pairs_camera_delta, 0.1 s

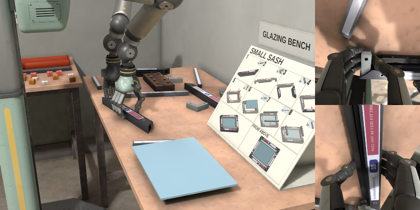R -110 25 1439, 0 94 33, -84 18 -52, 49, tips 0 -34 144, 23 32 147, 0 33 147, -23 33 147. L -180 -31 1576, 0 93 36, 51 31 -80, 15, tips 0 14 144, 23 -17 146, 0 -19 146, -23 -18 147. Base. Camera 548, -1 -94 -35

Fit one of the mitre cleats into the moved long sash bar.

R: position x=-1 y=-1 z=+2 rotation rx=+0.2 ry=+0.0 rz=+0.1 grip=-13 thumb thumb_x=+0 thumb_y=+3 thumb_z=+0 index index_x=+0 index_y=-1 index_z=+0 middle middle_x=+0 middle_y=-1 middle_z=+0 ring ring_x=+0 ring_y=-1 ring_z=+0 | L: position x=+0 y=+1 z=+0 rotation rx=-0.3 ry=-0.1 rz=-0.3 grip=-14 thumb thumb_x=+0 thumb_y=-2 thumb_z=-1 index index_x=+0 index_y=+2 index_z=+0 middle middle_x=+0 middle_y=+1 middle_z=+0 ring ring_x=+0 ring_y=+1 ring_z=+0 | base forward=+0 left=+0 turn_left=+0.0
